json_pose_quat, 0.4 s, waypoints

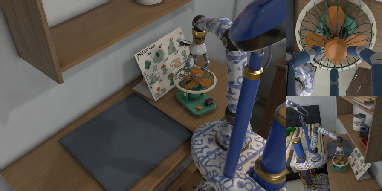R 444 -111 246, 0 1 -100, -10 -100 -1, 54, tips 0 -35 145, 30 18 146, -30 17 146. Base. Camera -500 849 1190, 64 -41 -65, -58 -82 -4
{"arm": {"position": [0.444, -0.111, 0.246], "rotation": [0.003, -0.999, 0.050, 0.001], "gripper": 0.054, "thumb": [0.000, -0.035, 0.145], "index": [0.030, 0.018, 0.146], "middle": [-0.030, 0.017, 0.146]}, "base": [0.000, 0.000, 0.000]}

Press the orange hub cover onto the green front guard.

{"arm": {"position": [0.381, -0.096, 0.285], "rotation": [-0.001, -0.999, 0.046, 0.000], "gripper": 0.103, "thumb": [0.000, -0.060, 0.147], "index": [0.051, 0.030, 0.147], "middle": [-0.052, 0.030, 0.147]}}
